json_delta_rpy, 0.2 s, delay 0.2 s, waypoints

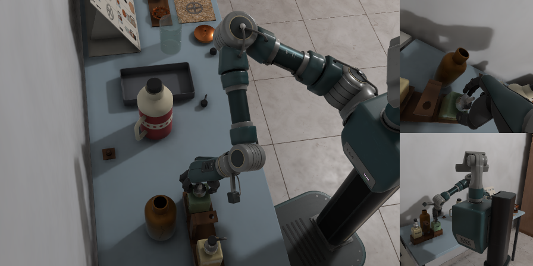R 503 -136 143, 0 0 -100, 83 -56 0, 45, tips 15 17 124, 24 77 125, 6 76 125, -10 40 66, -21 39 59. Base. Camera 805 332 1357, -27 -45 -85, -90 43 6

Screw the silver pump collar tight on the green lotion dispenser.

{"arm": {"rotation": {"roll": 0.2, "pitch": -0.2, "yaw": 47.7}, "grip": 0.48, "thumb": {"thumb_x": 0.0, "thumb_y": -0.4, "thumb_z": 0.0}, "index": {"index_x": 0.9, "index_y": 1.1, "index_z": 0.0}, "middle": {"middle_x": 0.0, "middle_y": 0.6, "middle_z": 0.0}, "little": {"little_x": 0.5, "little_y": -0.8, "little_z": -0.5}}, "base": {"forward": -0.3, "left": -0.2, "turn_left": 0.0}}
